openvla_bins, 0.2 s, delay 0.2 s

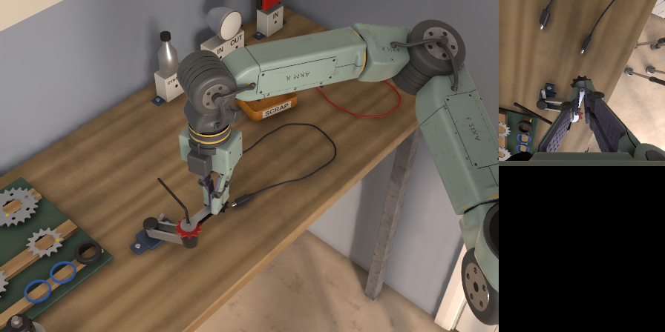R -58 51 1110, 1 69 73, 90 31 -30, 7. Camera 940, 0 -69 -72

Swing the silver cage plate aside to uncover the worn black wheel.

130 128 128 129 67 64 0
